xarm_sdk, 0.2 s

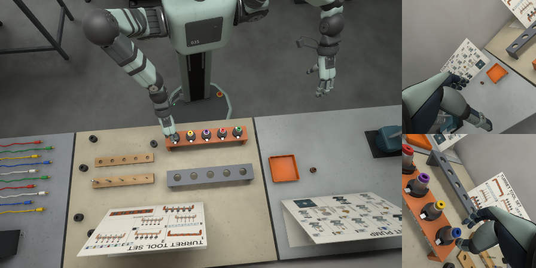R 431 -208 167, -1 -4 -100, 100 6 -1, 32, tips 12 17 104, 20 62 105, 5 62 105, -8 33 55. L 430 346 354, 0 0 -100, -100 0 0, 81, tips 13 10 103, 18 -89 104, 3 -89 105, -11 -90 102. Base. Camera 785 -162 1087, -33 7 -94, 23 97 0
right.set_servo_cartesian([431.3, -208.3, 167.2, -179.4, 2.2, 93.4])
right.set_gripper_position(339)
right.move_thumb(12.2, 17.0, 104.0)
right.move_index(19.8, 61.6, 105.0)
right.move_middle(5.0, 61.9, 104.9)
right.move_ring(-8.1, 33.5, 55.0)
left.set_servo_cartesian([429.8, 345.7, 354.2, 179.9, -0.1, -90.0])
left.set_gripper_position(850)
left.move_thumb(12.6, 10.3, 103.3)
left.move_index(17.7, -89.0, 104.3)
left.move_middle(3.4, -89.5, 105.3)
left.move_ring(-10.5, -90.1, 102.1)
base.move(0.0, 0.0, 0.0)

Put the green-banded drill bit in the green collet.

right.set_servo_cartesian([448.6, -246.6, 174.9, -179.3, 2.2, 91.9])
right.set_gripper_position(336)
right.move_thumb(12.4, 17.1, 104.0)
right.move_index(19.8, 61.0, 104.9)
right.move_middle(4.9, 62.4, 104.8)
right.move_ring(-8.1, 34.0, 54.7)
left.set_servo_cartesian([429.3, 345.9, 354.3, 179.9, -0.1, -90.0])
base.move(0.0, -0.1, 0.0)
